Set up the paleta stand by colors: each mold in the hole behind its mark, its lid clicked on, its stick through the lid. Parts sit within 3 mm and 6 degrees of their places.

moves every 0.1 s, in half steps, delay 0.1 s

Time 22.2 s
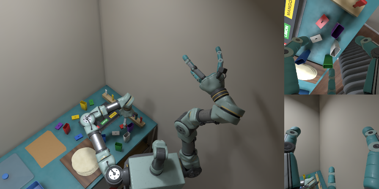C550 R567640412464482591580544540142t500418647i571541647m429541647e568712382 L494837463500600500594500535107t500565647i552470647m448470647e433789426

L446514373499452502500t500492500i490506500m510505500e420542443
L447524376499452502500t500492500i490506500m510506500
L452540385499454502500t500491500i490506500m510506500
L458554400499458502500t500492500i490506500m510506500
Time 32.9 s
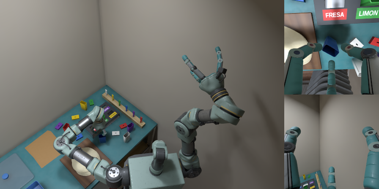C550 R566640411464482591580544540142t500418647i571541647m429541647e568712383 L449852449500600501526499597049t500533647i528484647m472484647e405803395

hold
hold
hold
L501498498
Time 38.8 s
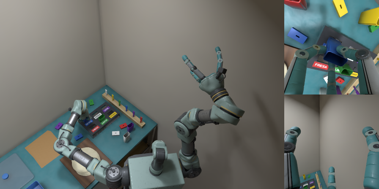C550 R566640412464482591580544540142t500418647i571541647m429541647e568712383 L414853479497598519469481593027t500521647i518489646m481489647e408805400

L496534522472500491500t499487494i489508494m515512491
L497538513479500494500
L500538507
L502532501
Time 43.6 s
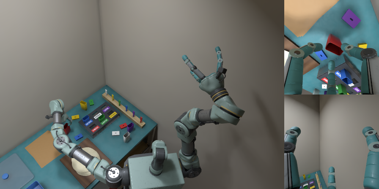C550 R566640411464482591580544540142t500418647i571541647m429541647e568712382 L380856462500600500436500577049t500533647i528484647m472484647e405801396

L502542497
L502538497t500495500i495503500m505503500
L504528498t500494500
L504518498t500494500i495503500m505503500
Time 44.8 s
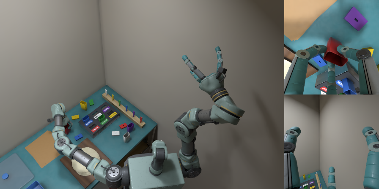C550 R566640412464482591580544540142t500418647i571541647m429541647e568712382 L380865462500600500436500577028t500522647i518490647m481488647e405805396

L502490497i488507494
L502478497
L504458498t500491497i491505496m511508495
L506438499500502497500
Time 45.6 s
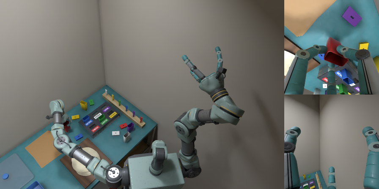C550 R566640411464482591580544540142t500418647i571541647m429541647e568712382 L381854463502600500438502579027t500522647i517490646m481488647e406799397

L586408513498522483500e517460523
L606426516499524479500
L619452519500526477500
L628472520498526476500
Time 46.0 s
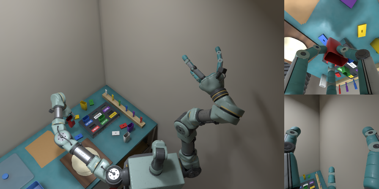C550 R566640412464482591580544540142t500418647i571541647m429541647e568712382 L395838465512599498449508585027t500522647i517490646m481488647e408791400

L628492520500526477500
L621512520500524477500
L602530515500522480500
L577544511501516483500
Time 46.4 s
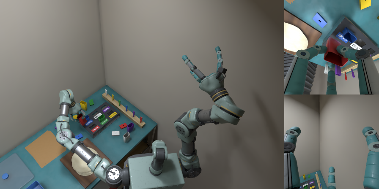C550 R566640412464482591580544540142t500418647i571541647m429541647e568712382 L414837469524597495462514592027t500522647i517490646m481488647e410794404

L551548506501512488500
L529542502502508491500t500490496m511509495
L516530499
hold
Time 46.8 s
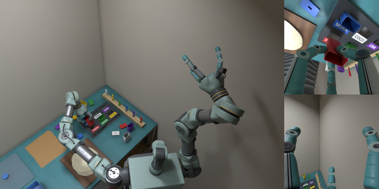C550 R566640412464482591580544540142t500418647i571541647m429541647e568712382 L422845470530595493470516594027t500522647i517490646m481489647e411799405

hold
hold
hold
hold
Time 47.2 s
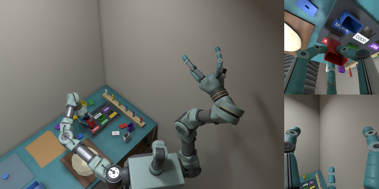C550 R566640411464482591580544540142t500418647i571541647m429541647e568712382 L423846470531595493471516594027t500522647i517490646m481489647e411800404

L501504498502500497500
L500512497504500495500
L501520496504500495500
L501520496
L502516497
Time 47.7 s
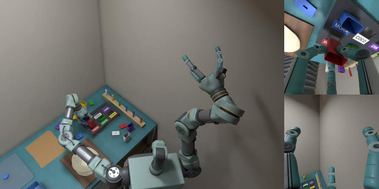C550 R566640412464482591580544540142t500418647i571541647m429541647e568712382 L422849470533594495471515594027t500522647i517490646m481489647e410802403

L501508498
L498504499
L494500498
L497500498503500502500
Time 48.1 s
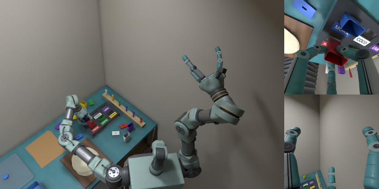C550 R566640412464482591580544540142t500418647i571541647m429541647e568712382 L422851470533594495471515595027t500522647i517490646m481489647e410803403

L502498497502500507500
L515502494505500516500i492506496
L526504492506500525500
L533512490507500533500
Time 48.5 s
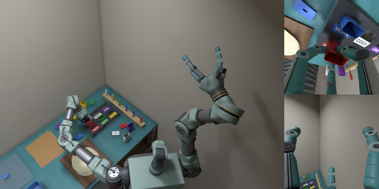C550 R566640412464482591580544540142t500418647i571541647m429541647e568712382 L422851470529596496470512595027t500522647i517490646m481489647e409803403

L535520491509500537500e496522492
L533530493508500536500e501526498
L530536493507500530500e503528500
L521540496504500521500e505524504
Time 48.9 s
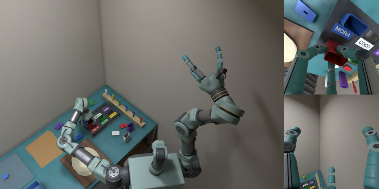C550 R567640411464482591580544540142t500418647i571541647m429541647e568712382 L426855469510600500469503595027t500522647i517490646m481489647e408806400

L514540495503500512500
L507534498i493505496m512510494
L505524496
hold
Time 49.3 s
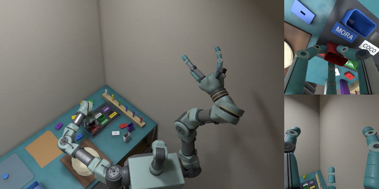C550 R566640412464482591580544540142t500418647i571541647m429541647e568712382 L428862469502600502469499595027t500522647i518490646m481489647e408810400

L502504497
Lt499489495i492505497
hold
Lt499488495m512510493
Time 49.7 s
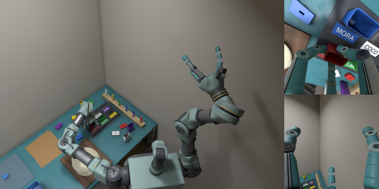C550 R566640411464482591580544540142t500418647i571541647m429541647e568712382 L428863469502600502469499595027t500522647i518490646m481489647e408810400

Lt499488495i491506496m513511493
Lt500494498i495503498m507506497
Lt500501500i500500499m500500501
Lt500502500i501499500m499499500
Lt500502500i503499500m498499500
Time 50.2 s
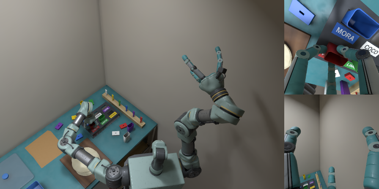C550 R566640412464482591580544540142t500418647i571541647m429541647e568712382 L428863469502600502469499595028t500523647i518490646m480488647e408811400

Lt500503499i503498500m497498499
Lt500504499i505497500m496498499
Lt500503500
hold
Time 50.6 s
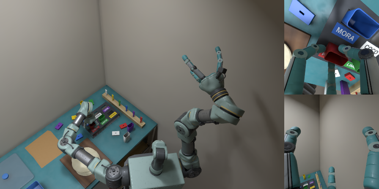C550 R566640412464482591580544540142t500418647i571541647m429541647e568712382 L428863469502600502469499595038t500528646i523487646m476486647e408811400

L503488500
L503476500
L498456496
L492436491500502500500
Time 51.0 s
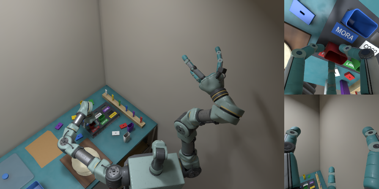C550 R566640412464482591580544540142t500418647i571541647m429541647e568712382 L428861469502600502469499595040t500528647i524486646m475485647e408810400

L470430477499506502500t500508500i508495500m493496500
L440442459499512502500t500509500
L411468439498516503500m494497500
L389498427498518503500
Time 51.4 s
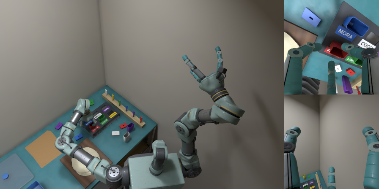C550 R567640412464482591580544540142t500418647i571541647m429541647e568712382 L421852464502600501474499596056t500536647i531482647m469482647e405803395

L391530429498518503500
L406562438499518502500
L433582453499514502500
L458588470499512502500
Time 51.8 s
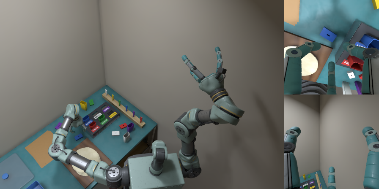C550 R566640411464482591580544540142t500418647i571541647m429541647e568712382 L405859454501600500483500599058t500537647i532482647m468482647e399805384

L479578484
L490560493
L498540496502502501500
hold
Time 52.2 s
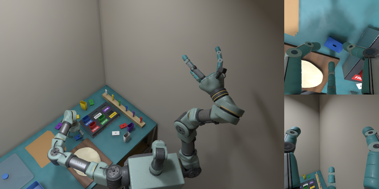C550 R566640412464482591580544540142t500418647i571541647m429541647e568712383 L402870452501600500486500599058t500537647i532482647m468482647e399809382

L502506497
hold
hold
hold
L503508500
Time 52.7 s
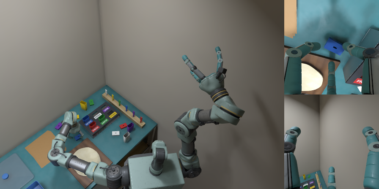C550 R566640411464482591580544540142t500418647i571541647m429541647e568712382 L402872452500600500486500599058t500537647i532482647m468482647e399810381

L503518500
L503532500
L501538498
L501538498
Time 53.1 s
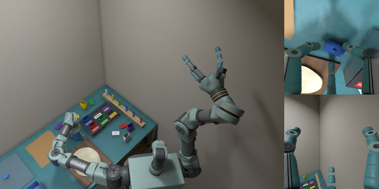C550 R566640412464482591580544540142t500418647i571541647m429541647e568712383 L402875452500600500486500599058t500537647i532482647m468482647e399811382

L501534498t500495500i496502500m504502500
L502524497
L502516497t500495500i496503500m504503500
Lt500495500i496503500m504503500
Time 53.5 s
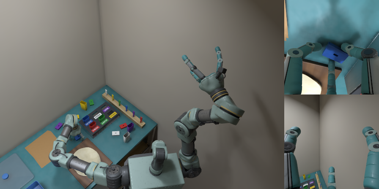C550 R566640412464482591580544540142t500418647i571541647m429541647e568712382 L402881452500600500486500599049t500532647i528483647m472484647e400814382

Lt500495500i496503500m504503500
L503498500t500495500i496502500m504502500
L503498500499502502500t500495500i496502500m505502500
Lt500499500i496502500m501500500
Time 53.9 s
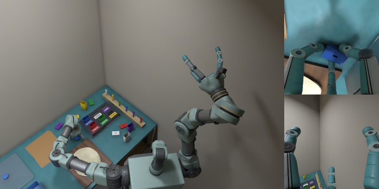C550 R566640411464482591580544540142t500418647i571541647m429541647e568712382 L402882452500600500486500599040t500527647i524486647m475486647e400814382

Li496502500
L501496498500500500500t500498500i499500500m501501500
Lt500493498i494503498m508505497
Lt500488495i489507494m514509494
Lt500485494i484510492m518512491
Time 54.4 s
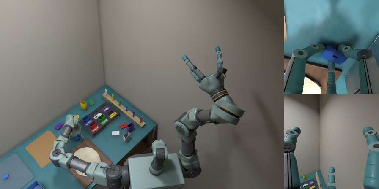C550 R566640412464482591580544540142t500418647i571541647m429541647e568712383 L402882452500600500487500599035t500525647i521488646m477486647e400814382

hold
Lt500491497i491505496m512509495
L504484498
L504470498
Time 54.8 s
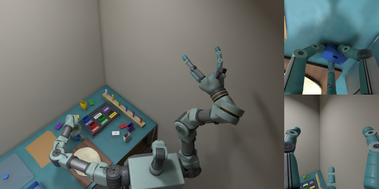C550 R566640412464482591580544540142t500418647i571541647m429541647e568712382 L402881452500600500487500599035t500525647i521488646m477486646e400814382

L503448500500498503500t500490496
L504428501500496503500
L505408506502494504500
L510392513501494506500
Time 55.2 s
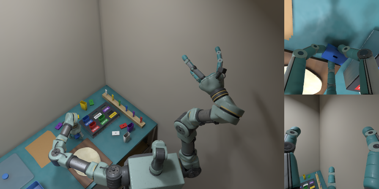C550 R566640412464482591580544540142t500418647i571541647m429541647e568712382 L402872453499600500485500599035t500525646i521488646m477486646e399810382

L515382527502492507500
L524380541501490508500
L533394566503488510500
L544414584503486512500
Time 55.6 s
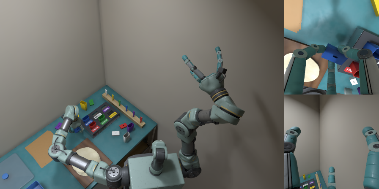C550 R566640411464482591580544540142t500418647i571541647m429541647e568712383 L404857457496600501481498598035t500525646i521488646m477486646e400804385

L550444599505484514500
L552468600505484514500
L548490592506486512500
L540502579504488511500
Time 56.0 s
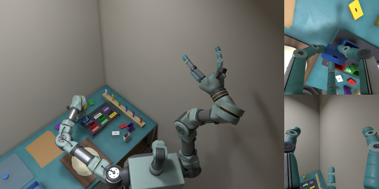C550 R566640412464482591580544540142t500418647i571541647m429541647e568712383 L411848474488599502473494596035t500525646i521488646m477486646e410799403

L529510555
L519514535504494505500
L511510516
hold
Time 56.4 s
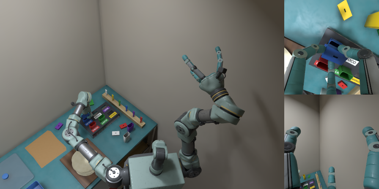C550 R566640412464482591580544540142t500418647i571541647m429541647e568712382 L414850481485599503469492595035t500525646i521488646m477486646e414799409

L504500501
hold
Lm511510495
hold
hold
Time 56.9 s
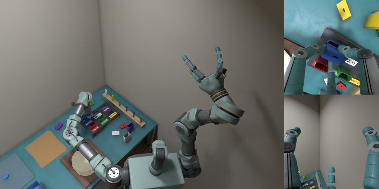C550 R566640411464482591580544540142t500418647i571541647m429541647e568712382 L415851482485599504469491595035t500525646i521488646m477486646e415800410

hold
L501508498503500500500
L500518500504500501500
L500526500
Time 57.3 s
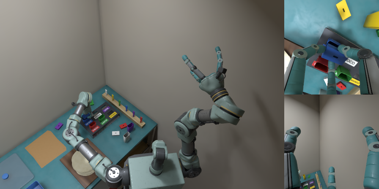C550 R566640412464482591580544540142t500418647i571541647m429541647e568712382 L415851482485599504469491595035t500525647i520488646m477486646e415800410

L500524500504500501500
L501516498
L501510498
L497502498
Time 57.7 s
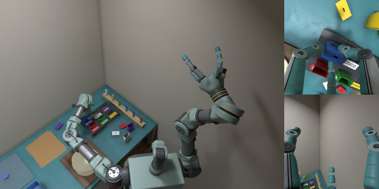C550 R566640412464482591580544540142t500418647i571541647m429541647e568712382 L414856483484599506469489594035t500525647i520488646m477486646e414803409

L492500497
L490498497500500497500
L490498497499500494500
L493500500497500488500
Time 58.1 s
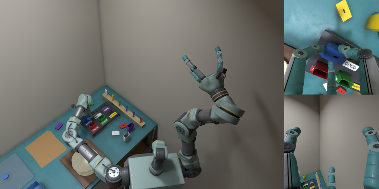C550 R566640411464482591580544540142t500418647i571541647m429541647e568712382 L413856482485599506469489594035t500525647i520488646m477486646e414803409

L496502499496500482500
L498504499496500479500
L501506498496500479500i492505497m512509495
L504504498497500485500
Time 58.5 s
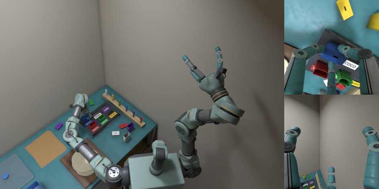C550 R566640412464482591580544540142t500418647i571541647m429541647e568712382 L412857483495600504468495595035t500525647i521488646m477486646e415804410

L507504498
hold
hold
hold
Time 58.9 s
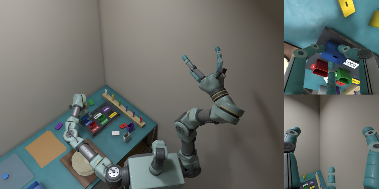C550 R566640412464482591580544540142t500418647i571541647m429541647e568712382 L413858482499600503468497595035t500525646i521488646m477486646e415804410

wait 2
Lt500495498i496502498m506505497
Lt500501500i499500500m501500500
Lt500501500i501499500m499499500
Lt500502500i502499500m498499500
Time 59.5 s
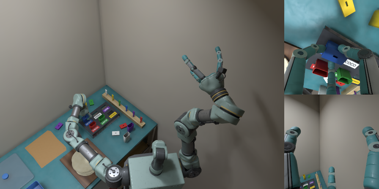C550 R566640411464482591580544540142t500418647i571541647m429541647e568712382 L413858483499600503468497595037t500526647i521488646m476485647e415804410

Lt500503500i503498500m497499500
Lt500505500i505497500m496498500
Lm497499500
Lm499500500
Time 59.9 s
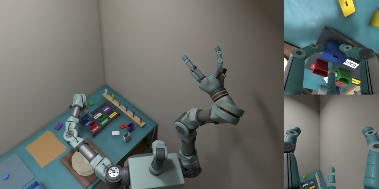C550 R566640412464482591580544540142t500418647i571541647m429541647e568712382 L413858483499600503468497595045t500531647i525485646m473484647e415804410

hold
hold
L503490500
L503480500
L503470500498500499500
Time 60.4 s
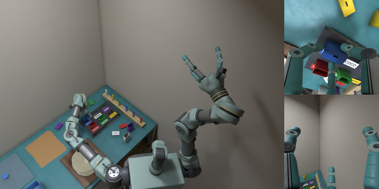C550 R566640412464482591580544540142t500418647i571541647m429541647e568712382 L413857483499600503468497595048t500532647i527484646m472484647e415804410

L506466499
L510472503496500499500t500491500i494504501m507504500
L515484509496500499500t500488500i491506501m511506500
L517494511494500501500t500487500i490506500m511506500
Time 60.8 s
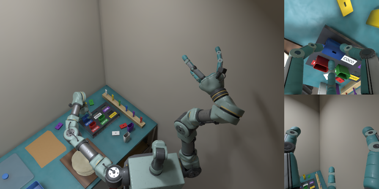C550 R566640411464482591580544540142t500418647i571541647m429541647e568712382 L414853483500600501468499595036t500525647i523487647m477487647e417801412

Lt500488500i489506500m511506500
L508500503t500494500i495503500m505503500
L504506498t500494500i495503500m505503500
L504512498t500494500i494503500m505503500
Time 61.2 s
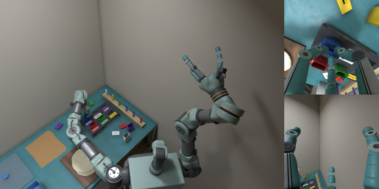C550 R566640412464482591580544540142t500418647i571541647m429541647e568712382 L415854485500600500468500595015t500514647i514492647m486492647e419801414

L502514497t500494500m505503500
L502516497t500494499i494503499m505503499
L501520498t500494499i494503499m505503499
L501522498i495503500m505503500
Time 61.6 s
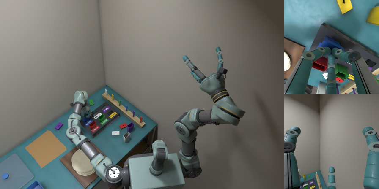C550 R567640411464482591580544540142t500418647i571541647m429541647e568712382 L415855484500600500468500595003t500508647i509495647m491495647e419801414

L501524498t500497500i496503500
Lt500499500i498502500
Lt500493497i492504496m507504496
Lt500488493i486508491m513508491
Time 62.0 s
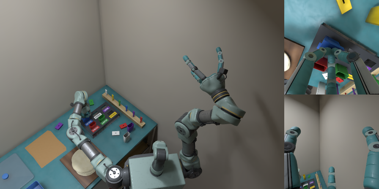C550 R567640411464482591580544541142t500418647i571541647m429541647e568712383 L415855485500600501468499595000t500507647i507496647m493496647e419802414

Lt500486492i483510489m516510489
Lt500491495i489507493m510506493
Lt500494497i492505496m507505496
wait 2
L502526497
L502530497
hold
